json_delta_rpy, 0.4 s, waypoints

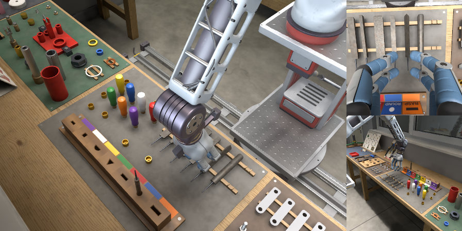R 744 32 101, -32 0 -95, 1 100 0, 21, tips 18 -19 146, 18 19 146, -18 19 147, -18 -19 147. Camera 1086 286 786, -44 -45 -78, -72 69 0

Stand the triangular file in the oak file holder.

{"arm": {"position": {"x": -23.7, "y": 10.5, "z": -45.3}, "rotation": {"roll": -0.1, "pitch": 21.5, "yaw": 0.3}, "thumb": {"thumb_x": 0.0, "thumb_y": -0.1, "thumb_z": 0.0}, "index": {"index_x": 0.0, "index_y": 0.5, "index_z": 0.2}, "middle": {"middle_x": 0.0, "middle_y": -0.5, "middle_z": 0.1}, "ring": {"ring_x": 0.0, "ring_y": 0.1, "ring_z": 0.1}}}
